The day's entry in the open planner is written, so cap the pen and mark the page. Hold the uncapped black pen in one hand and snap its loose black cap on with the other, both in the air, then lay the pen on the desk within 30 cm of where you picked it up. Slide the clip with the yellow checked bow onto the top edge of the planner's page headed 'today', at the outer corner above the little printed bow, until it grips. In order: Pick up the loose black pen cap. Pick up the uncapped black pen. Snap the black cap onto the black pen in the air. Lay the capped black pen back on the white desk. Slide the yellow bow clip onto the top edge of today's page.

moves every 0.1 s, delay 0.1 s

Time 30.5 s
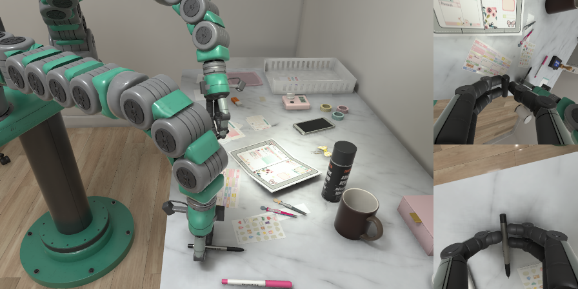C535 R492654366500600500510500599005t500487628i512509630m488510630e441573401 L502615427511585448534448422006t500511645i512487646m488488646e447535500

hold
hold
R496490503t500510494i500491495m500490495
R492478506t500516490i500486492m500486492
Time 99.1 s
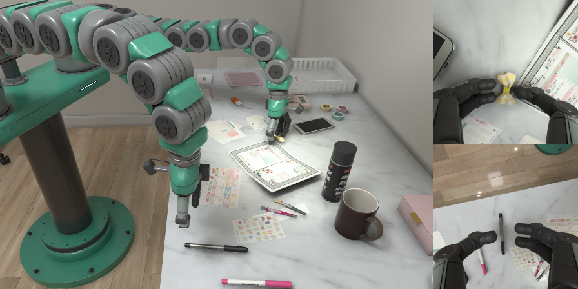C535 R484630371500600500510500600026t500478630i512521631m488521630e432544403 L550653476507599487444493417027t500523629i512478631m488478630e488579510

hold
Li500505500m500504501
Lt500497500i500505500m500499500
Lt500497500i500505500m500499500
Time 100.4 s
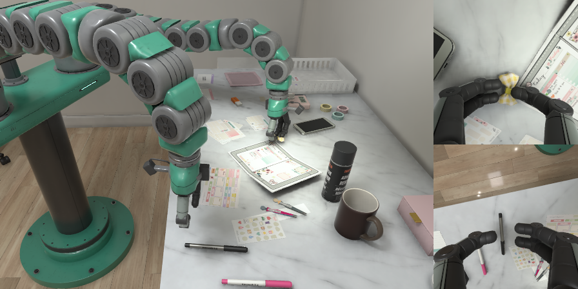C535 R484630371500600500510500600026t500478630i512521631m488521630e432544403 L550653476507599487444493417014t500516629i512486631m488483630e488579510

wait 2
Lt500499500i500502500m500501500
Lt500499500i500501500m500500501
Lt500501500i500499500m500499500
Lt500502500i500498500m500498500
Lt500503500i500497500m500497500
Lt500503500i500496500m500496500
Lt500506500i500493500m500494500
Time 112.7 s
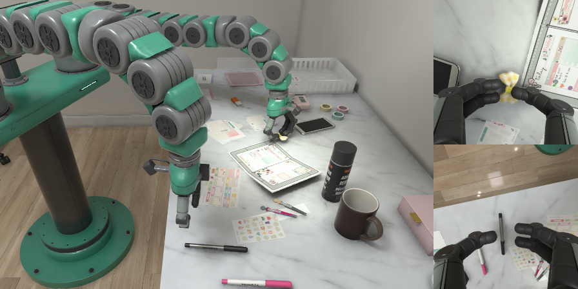C535 R484631371500600500510500600026t500478630i512521631m488521630e432544403 L552651476514599493421507439014t500516629i512486630m488484630e486574508

L498501500500500501500i500502500m500503498
L495503500500500502500
L495503500500500502500
L496502499
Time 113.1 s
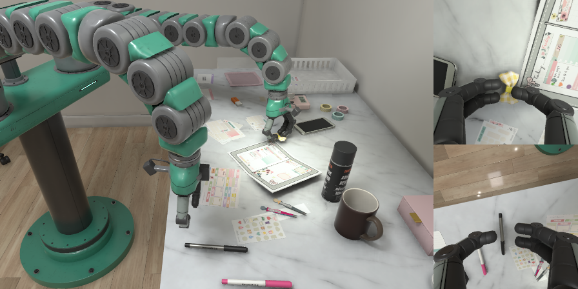C535 R484630371500600500510500600026t500478630i512521631m488521630e432544402 L551652476512599493421506439014t500517629i512486631m488484630e486574508

L497502499
hold
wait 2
L500501500
hold
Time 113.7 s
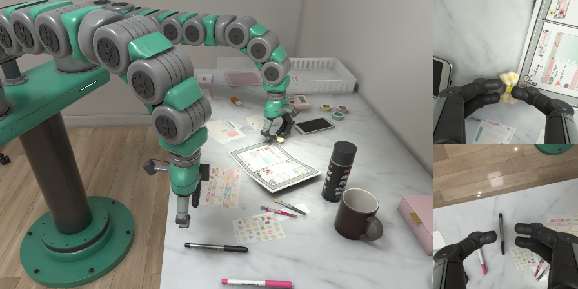C535 R484630371500600500510500600026t500478630i512521631m488521630e432544403 L550652476512599493421505439014t500517629i512486631m488484630e486573507

hold
hold
Lt500499500i500501500m500502500
Lt500499500i500501500m500501500
Lt500501500i500499500m500499500
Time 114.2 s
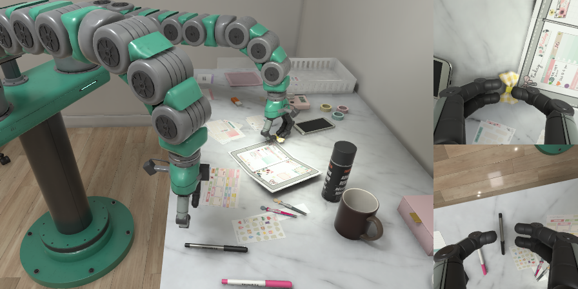C535 R484631371500600500510500600026t500478630i512521631m488521630e432544403 L550653476512599493421505439014t500517629i512486631m488484630e486573507

Lt500502500i500498500m500498500
Lt500503500i500497500m500497500
Lt500504500i500496500m500496500
Lt500504500i500493500m500496500
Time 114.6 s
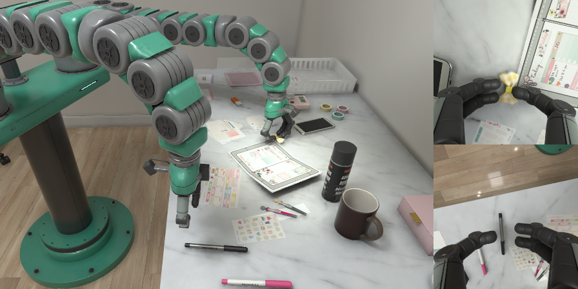C535 R484631371500600500510500600026t500478630i512521631m488521630e432544403 L550653476512599493421505439020t500520629i512483631m488481630e486573507

Lt500503500
Li500496500
Lm500499501
hold
Lt500501501
hold
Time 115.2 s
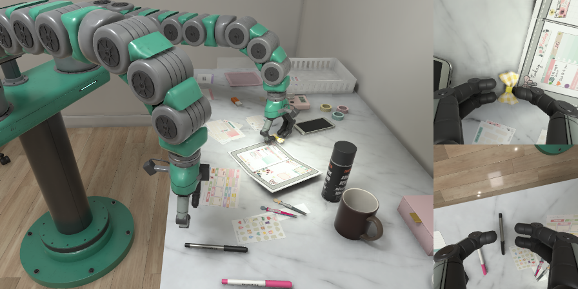C535 R484630371500600500510500600026t500478630i512521631m488521630e432544403 L550653476512599493421505439027t500523629i512478631m488478631e486573507

hold
hold
hold
L500496500
L500492500
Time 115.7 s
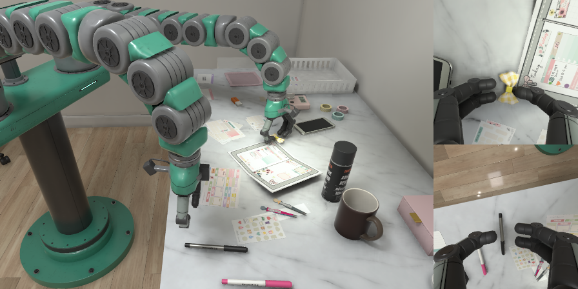C535 R484630371500600500510500600026t500478630i512521631m488521630e432544403 L550652476512599493421505439028t500523630i512478631m488478631e486573507

L503493501500500499500
L507496502500500498500
L509498502499500497500
L509500502499500497500
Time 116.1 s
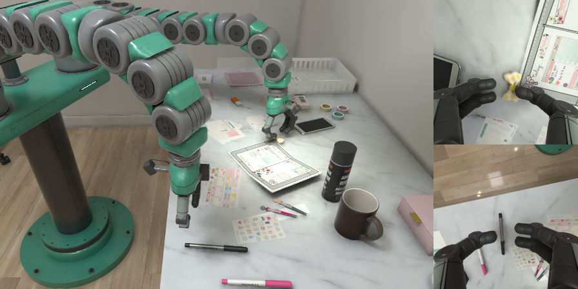C535 R484630371500600500510500600026t500478630i512521631m488521630e432544403 L552650476514599493421507439028t500523630i512478631m488478631e486572508

hold
hold
L500500500
hold
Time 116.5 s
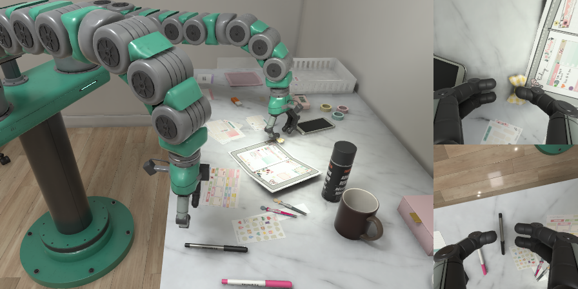C535 R484631371500600500510500600026t500478630i512521631m488521630e432544403 L554650477516598492421508439028t500523630i512478631m488478631e486573508

hold
L500501500
hold
L500501500
L500501500
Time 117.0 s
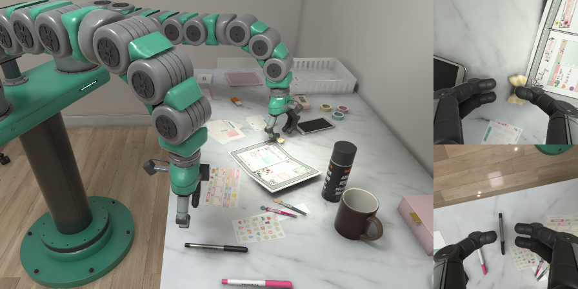C535 R484630371500600500510500600026t500478630i512521631m488521630e432544403 L554650477516598492421508439028t500523630i512478631m488478631e486573508

L500502500
hold
hold
hold
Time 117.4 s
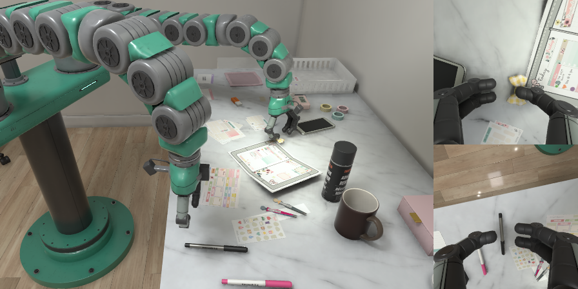C535 R484630371500600500510500600026t500478630i512521631m488521630e432544403 L554650477516598492421508439028t500523630i512478631m488478631e486574508

hold
hold
hold
L500501500
hold
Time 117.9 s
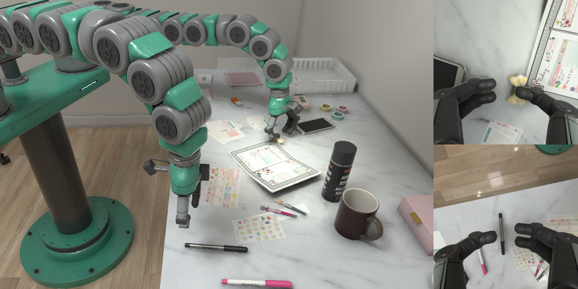C535 R484630371500600500510500600026t500478630i512521631m488521630e432544403 L554650477516598492421508439028t500523630i512478631m488478631e486574508

hold
hold
hold
hold
hold
hold
L500501500
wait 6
L500501500
hold
hold
hold
hold
hold
L500502500
hold
hold
L500499500
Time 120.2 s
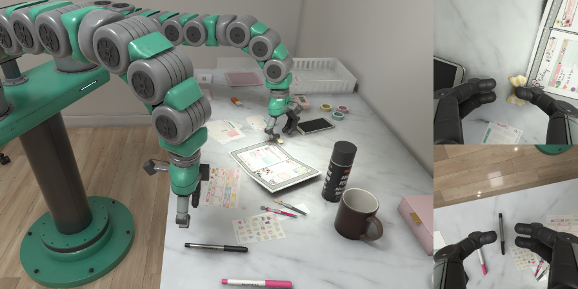C535 R484630371500600500510500600026t500478630i512521631m488521630e432544402 L554651477516598492421508439027t500523629i512478631m488478631e486574508

L499497500
L497497499
L495498497501500502500
L495497496501500503500
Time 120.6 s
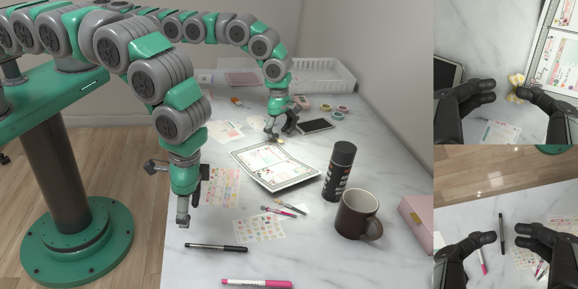C535 R484630371500600500510500600026t500478630i512521631m488521630e432544403 L553650476515599493421507439028t500523630i512478631m488478631e486573508

L494500496
L495501497500500501500
L497502498500500501500
L499504499
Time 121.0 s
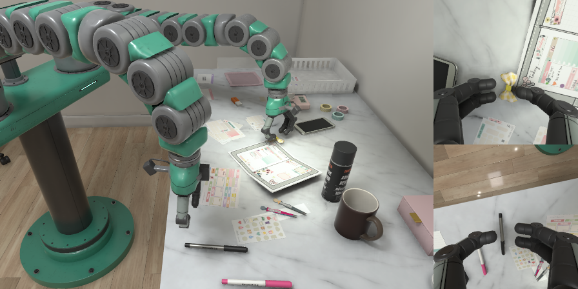C535 R484630371500600500510500600026t500478630i512521631m488521630e432544402 L551650475512599493421506439028t500523630i512478631m488478631e486573507

L500504500
L500502500
hold
hold
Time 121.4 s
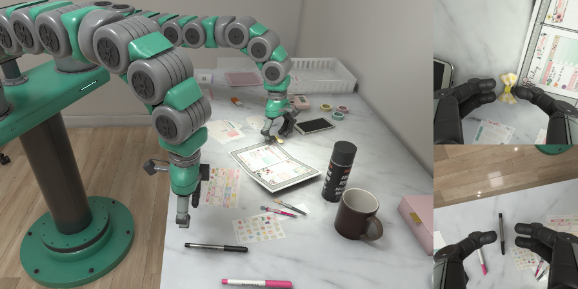C535 R484630371500600500510500600026t500478630i512521631m488521630e432544403 L551652475512599493421505439028t500523630i512478631m488478631e486575507

hold
L501501500
hold
L500501500
hold
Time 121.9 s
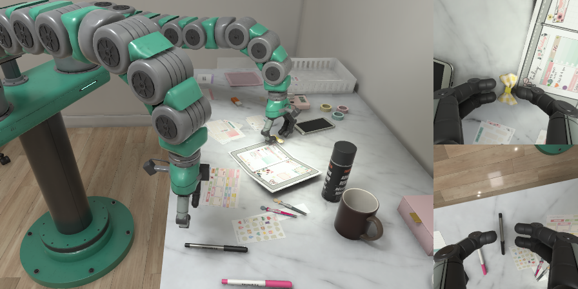C535 R484630371500600500510500600026t500478630i512521631m488521630e432544403 L551652475512599493421505439028t500523630i512478631m488478631e486576507

L500501500
hold
L500501500
hold
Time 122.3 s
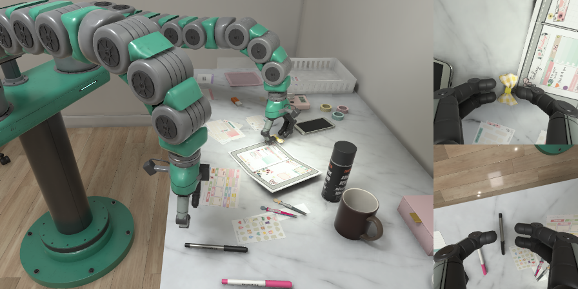C535 R484631371500600500510500600026t500478630i512521631m488521630e432544403 L551652475512599493421505439028t500523630i512478631m488478631e486576507

hold
hold
hold
hold
hold
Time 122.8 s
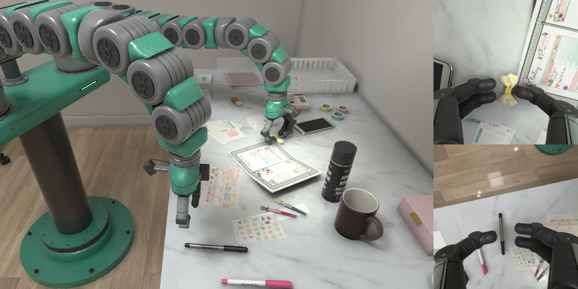C535 R484630371500600500510500600026t500478630i512521631m488521630e432544403 L551652475512599493421505439028t500523630i512478631m488478631e486575507

L500501500
hold
hold
hold
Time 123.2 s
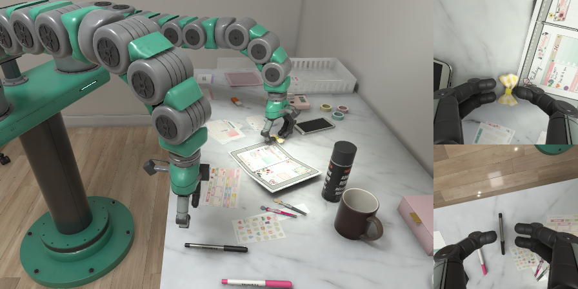C535 R484631371500600500510500600026t500478630i512521631m488521630e432544403 L551653475512599493421505439028t500523630i512478631m488478631e486576507

hold
hold
hold
hold
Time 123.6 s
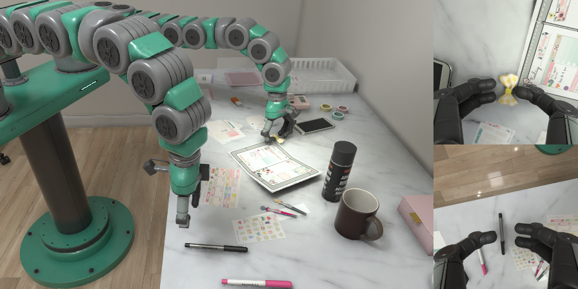C535 R484631371500600500510500600026t500478630i512521631m488521630e432544403 L551653475512599493421506439028t500523630i512478631m488478631e486576507

hold
hold
hold
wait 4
L500501500
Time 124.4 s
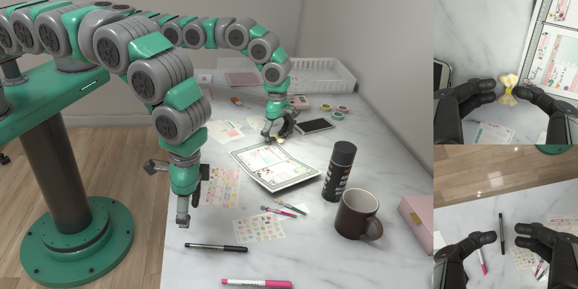C535 R484631371500600500510500600026t500478630i512521631m488521630e432544403 L551653475512599493421505439028t500523630i512478631m488478631e486576507

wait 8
Lt500502500i500498500m500498500
hold
Lt500503500
hold
hold
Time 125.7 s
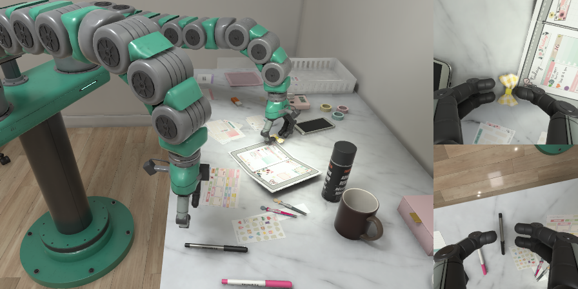C535 R484630371500600500510500600026t500478630i512521631m488521630e432544403 L551653475512599493421505439032t500525629i512476631m488476631e486576507

hold
L500498499t500507501i500495500m500495500
L499496499t500511501i500493500m500492500
Lt500507500
Lt500502500
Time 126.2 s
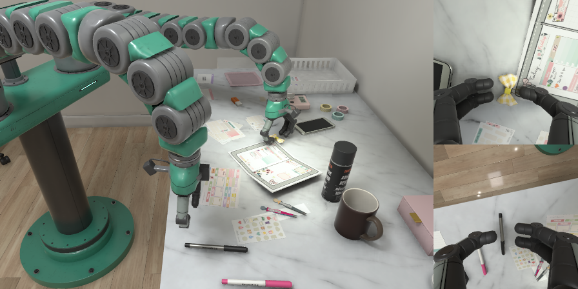C535 R484630371500600500510500600026t500478630i512521631m488521630e432544402 L551652475512599493421505439041t500531630i512473631m488473631e486575507

hold
Lt500499500
L500500500
hold
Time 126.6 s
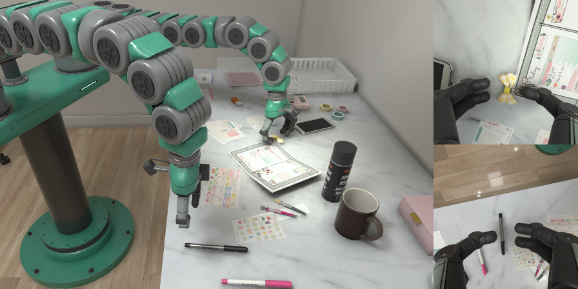C535 R484631371500600500510500600026t500478630i512521631m488521630e432544403 L550652475512599493421506439047t500533630i512469631m488468631e486575507

L499498500
L499496499501500500500
L497496498504500498500
L494498497506500497500
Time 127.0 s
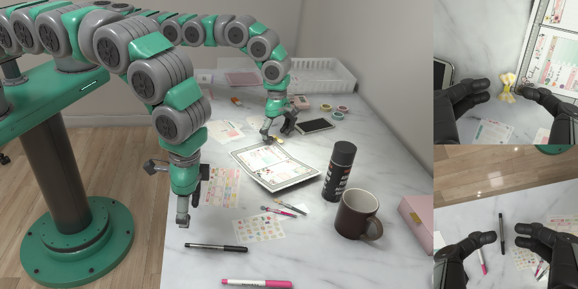C535 R484630371500600500510500600026t500478630i512521631m488521630e432544403 L550651475512599494421506439047t500533630i512469631m488468631e485574506

L492497497507500496500
L493497497507499496500
hold
L499500500501500499500
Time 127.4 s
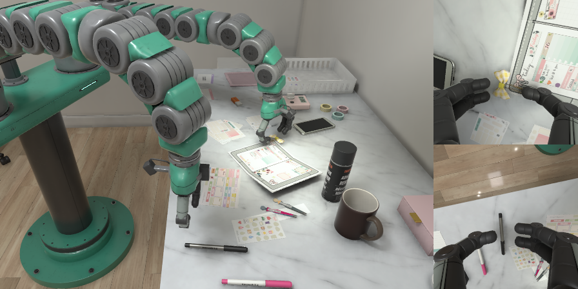C535 R484631371500600500510500600026t500478630i512521631m488521630e432544402 L547650473518598504422517440047t500533630i512469631m488468631e480568499

hold
hold
L500502500
hold
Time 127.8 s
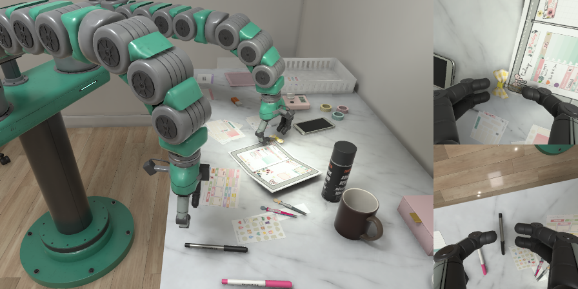C535 R484630371500600500510500600026t500478630i512521631m488521630e432544403 L547650473518598504422517440047t500533630i512469631m488468631e480567500

L500502500
L500503500
L500503500
L500502501
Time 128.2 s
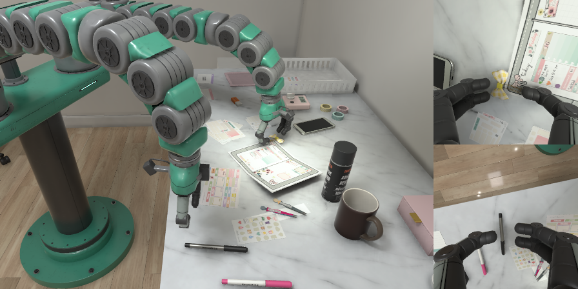C535 R484630371500600500510500600026t500478630i512521631m488521630e432544403 L547651473518598504422517440047t500533630i512469631m488468631e480568500

hold
L500501500
hold
hold
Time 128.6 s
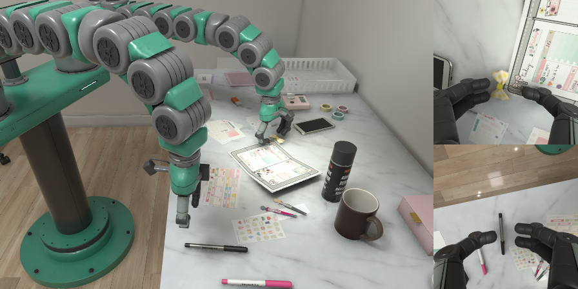C535 R484631371500600500510500600026t500478630i512521631m488521630e432544403 L547651473518598504422517440047t500533630i512469631m488468631e480568500

hold
hold
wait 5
L500501500
hold
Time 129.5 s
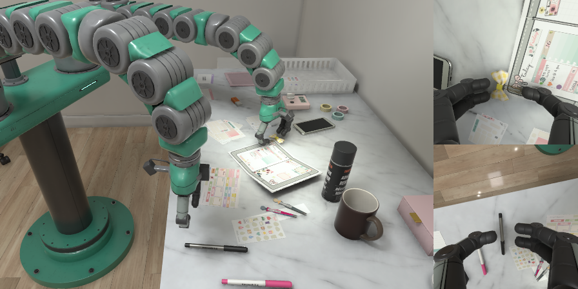C535 R484630371500600500510500600026t500478630i512521631m488521630e432544403 L547651473518598504422517440047t500533630i512469631m488468631e480568500

hold
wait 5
L500501500
hold
hold
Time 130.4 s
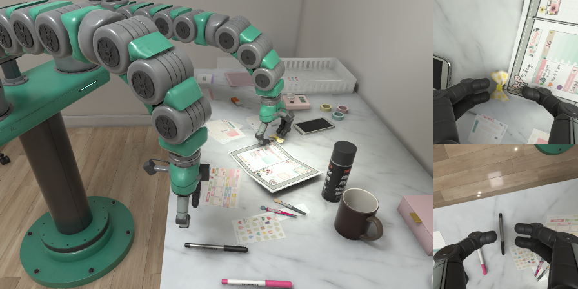C535 R484631371500600500510500600026t500478630i512521631m488521630e432544403 L547652473518598504422517440047t500533629i512469631m488468631e480568500

L500500500
hold
hold
L500499500
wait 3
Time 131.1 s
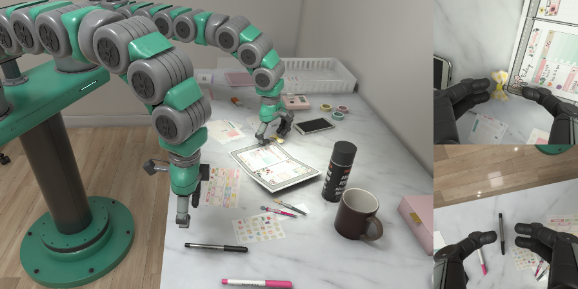C535 R484630371500600500510500600026t500478630i512521631m488521630e432544403 L547651473518598504422517440047t500533630i512469631m488468631e480568500

L500501500
L500503500
L500504500
L500504500
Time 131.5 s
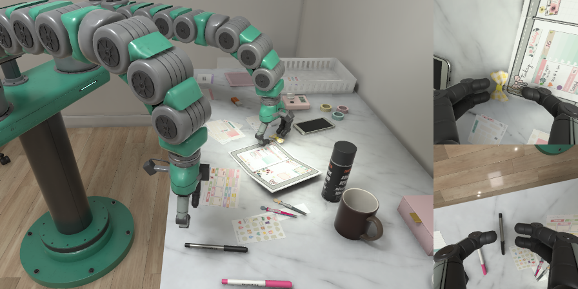C535 R484630371500600500510500600026t500478630i512521631m488521630e432544402 L547652473518598504422517440046t500532629i512469631m488468631e481569500

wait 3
Lt500501502
hold
hold
Lt500502502
hold
hold
Lt500502503
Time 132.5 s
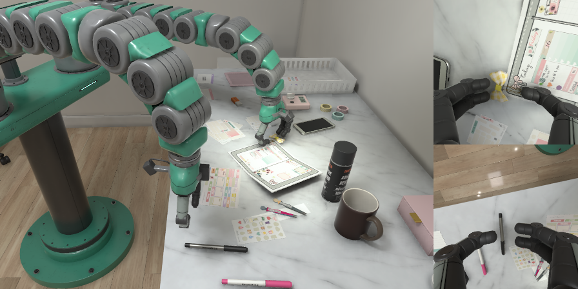C535 R484630371500600500510500600026t500478630i512521631m488521630e432544403 L547652473518598504422516440046t500532629i512469631m488468631e481569500

hold
hold
hold
L501503501t500503502
hold
hold
L500503500
hold
hold
hold
L500502500
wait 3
L500502500t500503502
hold
hold
L500502500
L500501500t500502502
hold
hold
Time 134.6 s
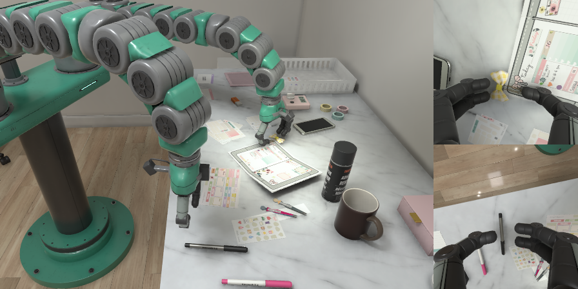C535 R484630371500600500510500600026t500478630i512521631m488521630e432544402 L547652473518598504422517440047t500533630i512469631m488468631e481569500

hold
L500501500
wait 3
Lt500501501
L500501500
hold
hold
L500500500
hold
hold
L500500499
hold
hold
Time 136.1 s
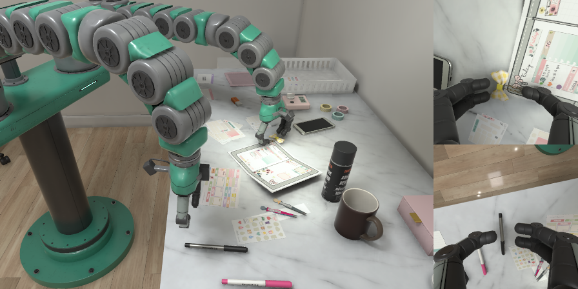C535 R484631371500600500510500600026t500478630i512521631m488521630e432544403 L547651473518598504422517440047t500533631i512469631m488468631e481568499

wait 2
L500499500
hold
Lt500500499
Lt500499498
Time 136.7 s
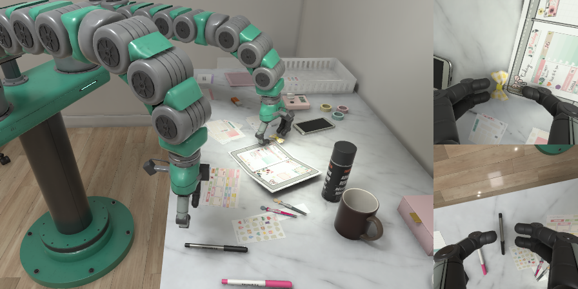C535 R484630371500600500510500600026t500478630i512521631m488521630e432544402 L547651473518598504422517440048t500534631i512469631m488468631e480568499

hold
hold
hold
L502499501
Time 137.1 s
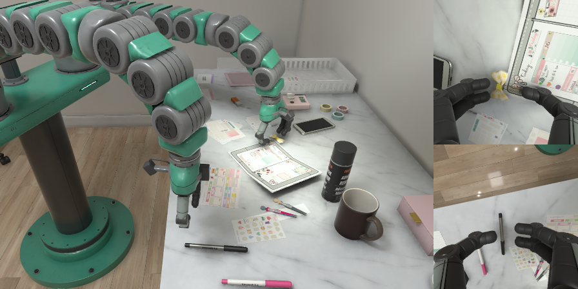C535 R484631371500600500510500600026t500478630i512521631m488521630e432544403 L547651473518598504422517440047t500533630i512469631m488468631e480568499

L505498503
L508499504
L508500504
L505503503
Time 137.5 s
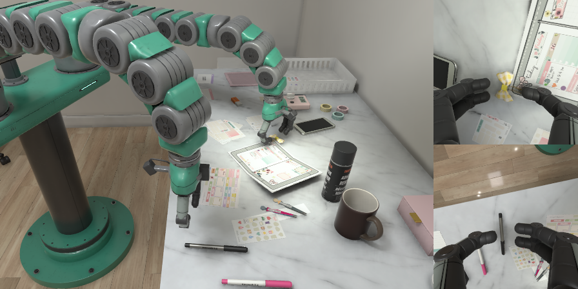C535 R484631371500600500510500600026t500478630i512521631m488521630e432544403 L550651474518598504422517440047t500533630i512469631m488468631e482571500

L501505501
L499505500
hold
hold
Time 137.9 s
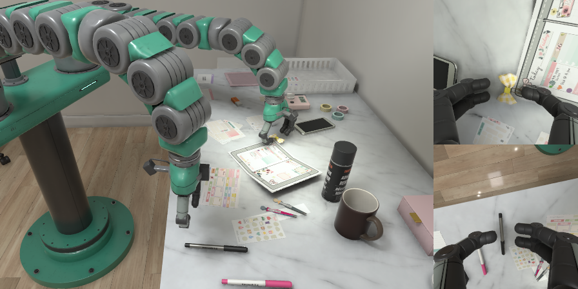C535 R484630371500600500510500600026t500478630i512521631m488521630e432544403 L550652475518598504422517440046t500532629i512469631m488468631e482573501

L500501500
hold
Lt500501501
hold
hold
L500500500
Lt500502501
hold
hold
L500500500
hold
hold
L500500500
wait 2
L500499500
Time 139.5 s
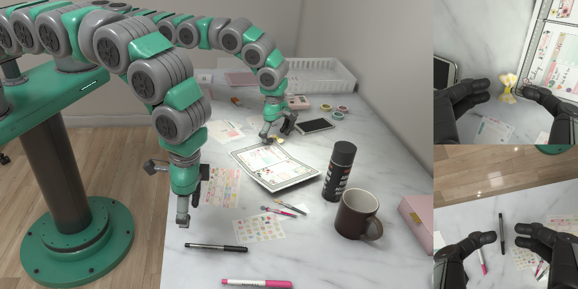C535 R484630371500600500510500600026t500478630i512521631m488521630e432544402 L550652475518598504422517440047t500533630i512469631m488468631e482573501

hold
Lt500499500
hold
hold
